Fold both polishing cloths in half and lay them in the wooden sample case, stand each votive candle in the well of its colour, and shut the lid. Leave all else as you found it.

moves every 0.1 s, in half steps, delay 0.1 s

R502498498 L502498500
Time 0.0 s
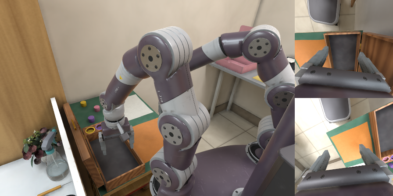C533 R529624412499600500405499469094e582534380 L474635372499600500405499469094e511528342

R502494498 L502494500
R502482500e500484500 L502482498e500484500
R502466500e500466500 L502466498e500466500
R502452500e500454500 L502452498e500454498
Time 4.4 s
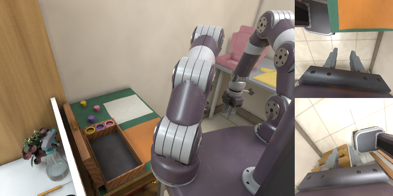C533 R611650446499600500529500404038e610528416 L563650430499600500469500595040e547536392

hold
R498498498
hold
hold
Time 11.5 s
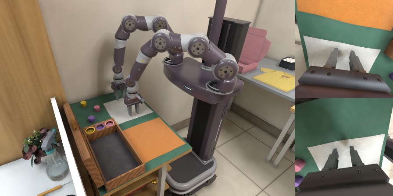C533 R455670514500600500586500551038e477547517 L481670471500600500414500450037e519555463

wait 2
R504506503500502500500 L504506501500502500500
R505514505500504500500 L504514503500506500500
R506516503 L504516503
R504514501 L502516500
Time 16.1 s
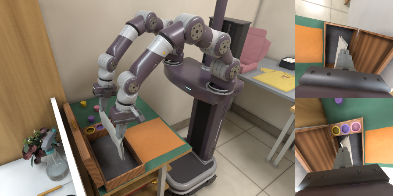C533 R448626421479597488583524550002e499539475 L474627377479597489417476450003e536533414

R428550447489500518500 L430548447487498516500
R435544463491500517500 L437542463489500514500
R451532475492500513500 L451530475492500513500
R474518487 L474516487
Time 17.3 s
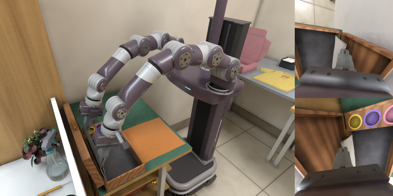C533 R432641407468593481580537548002e492563467 L459642363468593482420463452003e528553406

R549552535511500484500 L549550533509498483500
R554550538511502484500 L554548538509500481500
R554550538511500484500 L553546535509500483500
R547546532511500486500 L547546532509500485500
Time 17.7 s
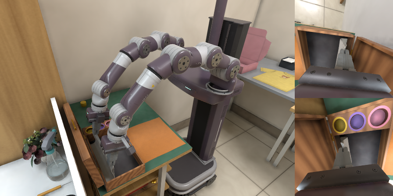C533 R441652412478597487583525550002e493564467 L468653368479597487417475450003e527555406

R544548530510500488500 L544546530508500487500
R542548529508500487500 L542546528508500487500
R540548529508500487500 L540544527506500487500
R538544529508500487500 L540544527506500487500
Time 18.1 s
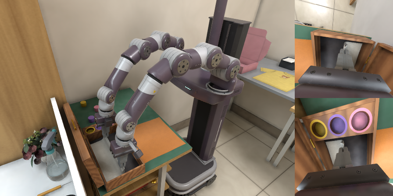C533 R449661417487599492585515551002e494567466 L476661373487599493415485449003e527558405

R536540526508500489500 L536540526506500489500
R530534524506500491500 L531532522506500491500
R518520515 L518518513
R507508509 L507506507501498496500
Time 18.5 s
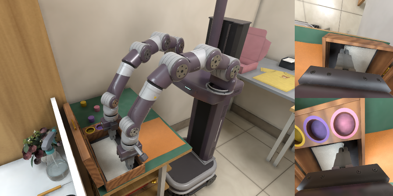C533 R456670421495600497585506552002e494570466 L483670377495600498414494449003e526562405

hold
hold
R501498504502500500515 L502496502498500500516
hold
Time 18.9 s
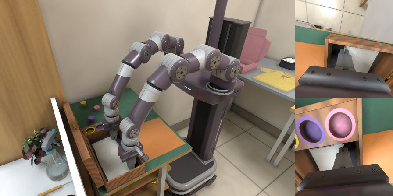C533 R458672422496600497586504552002e494571466 L485672378497600499415497448003e526563405

L499496504
hold
hold
hold
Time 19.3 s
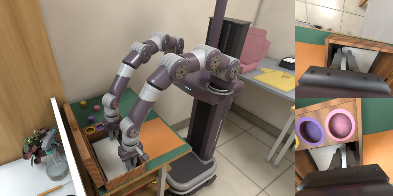C533 R458672422496600498586504552017e494571466 L485672378497600498415496448019e526563405

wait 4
R499498504 L499496504
R499498506
L501498504
hold
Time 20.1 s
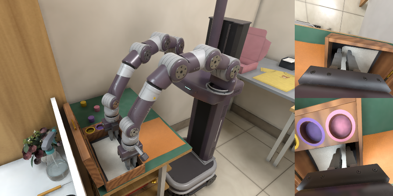C533 R458672423496600498586504552017e494571466 L484672379497600498415496448019e526563406

hold
R502476502 L500474502
R502450502 L502450502
R504418503 L503418505
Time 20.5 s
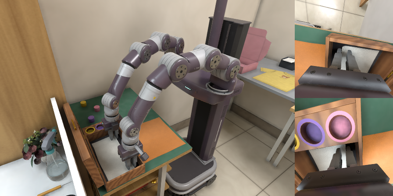C533 R457670423496600498586504552017e494569466 L484670379497600498415496448019e526561406

R513406508500500498506 L510406510500502500505
R538422527 L536422526502502498500
R566458550502502498505 L567458548503500496505
R587490562503502496500 L585492561
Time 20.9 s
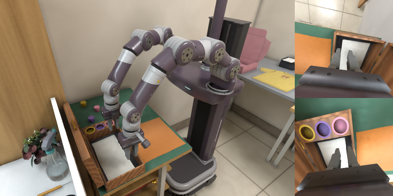C533 R461654425497600498586504552023e497554469 L487654381497600498414496449024e531547409

R592510565503502496505 L590510566501502496505
R594520567 L592520569
R594524567503500496504 L592524567503502496504
R588534564 L587536562
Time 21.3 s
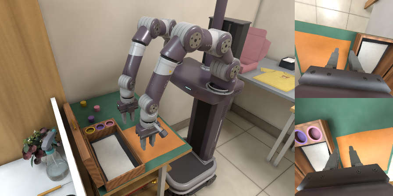C533 R479655437498600499586503550034e505542473 L505655394498600499414498449034e536537414

R574546553 L574546553
R549554535e509512495 L547552534500500498500e479530494
R522550516500502498500e493534481 L520550516e483520493
R505538505e492520488 L505538505500500498500e481532491
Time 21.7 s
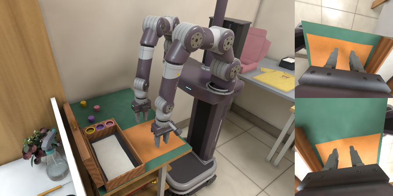C533 R493662447499600500586501551038e509543472 L519662404499600500414499450038e536539415

R502524502500500498500e495520493 L502522502
R502508502e498510498 L502508502
R502502502e498504498
Re498502500
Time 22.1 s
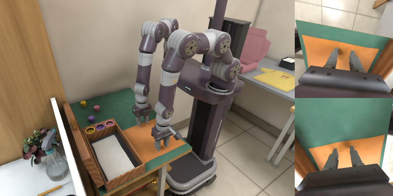C533 R495670448500600500587500550038e508548470 L520670405500600500414500450038e534544413

hold
hold
hold
R506508501 L505508505500504500500
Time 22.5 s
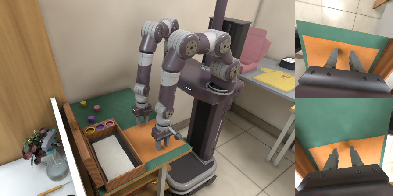C533 R495670448500600500587500550038e508548470 L520670405500600500414500450038e534545413

R510516500500502500500 L509518508500506500500
R508518501 L507520505
R502516500 L502516502
R500512502 L500510502
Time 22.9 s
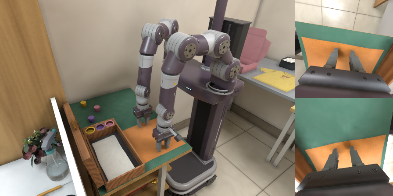C533 R496672448500600500587500549038e508550469 L521672406500600500412500452038e533547413

R500506502500500500491 L502506502500500500491
R502504502
R502504502500500500490 L502504502500500500490
R502504502500498500490 L502504502500498500490
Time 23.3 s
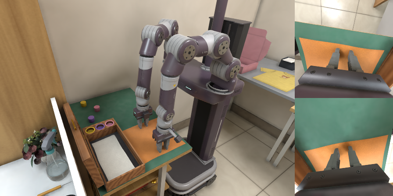C533 R496674448500600500587500549029e508551468 L521674406500600500412500452029e532548413

R502504502500498500490 L502504502500498500490
R502504502500498500490 L502504502500498500490
R502506502500498500493 L502504502500498500491
R502506502500498500495 L502506500500498500495
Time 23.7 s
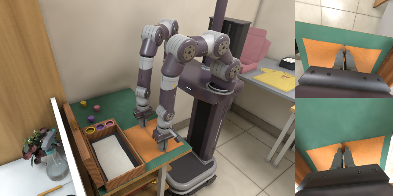C533 R496674448499600500587501550010e508551468 L521674406500600500413499451010e532548413

hold
L500506500
hold
hold
R501486504 L500486500
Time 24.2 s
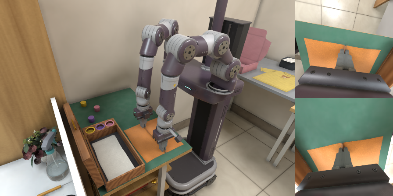C533 R496674448499600500586501551003e508551468 L521674406500600500413499450003e532549413

R501462504 L500462500
R500434502 L500434500
R502414502 L504412503
R501398504 L504398503
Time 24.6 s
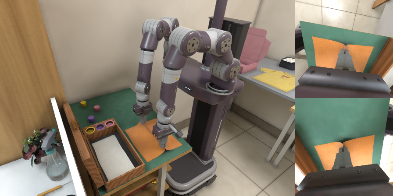C533 R495665448499600500586501551003e509545471 L521665406499600500413499450003e535542414

R501392504 L502392500
R500388502 L500388500
R496390499 L496388497
R481396491502500500500 L484394489500500500500
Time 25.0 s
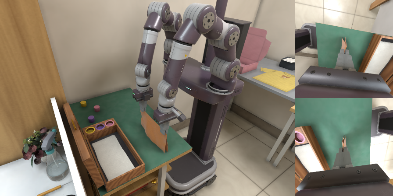C533 R496642448499600499586501551003e515528480 L521643406499600499413499450003e546524420

R463404477499500504500 L466402476499500504500
R440432459497500508500 L440432459497500508500
R418462445494500511500 L420462446494498509500
R407486437494500511500 L407484437492498511500
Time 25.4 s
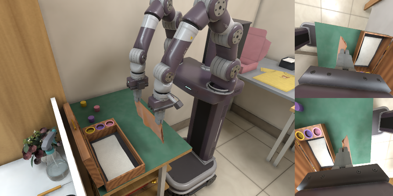C533 R487625442496600497586505551003e517520486 L513626400495600498413495450003e554515424

R404496435494500513500 L405494437492498513500
R406500435494500513500 L407498437492498513500
R406500435491498515500 L407498437491498515500
R405502437489498514500 L407502439491500515500
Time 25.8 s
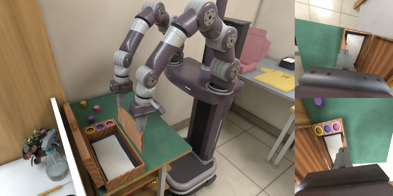C533 R466624428488599493585514550003e509528480 L493624386488599493415486450003e546521419

R407506437489500514500 L407506439491500515500
R409518440491500517500 L409518442489498516500
R414532445491500519500 L414530447489498516500
R419542450489500518500 L419540452489500516500
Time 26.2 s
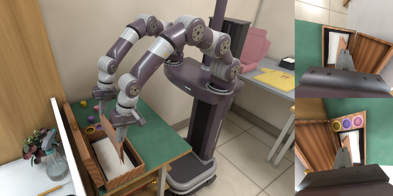C533 R447627416478597488583525550003e500540473 L474627374478597487417475450003e537532413

R425546455487500518500 L425546455489500518500
R439542463489500514500 L439540463491500517500
R456532474492500513500 L456530474492500513500
R476516488 L478514488
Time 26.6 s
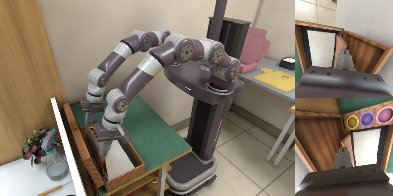C533 R433636407469593482580536548002e494557468 L459636365469593482420464452003e529547408

R492504497
L500496502
hold
hold
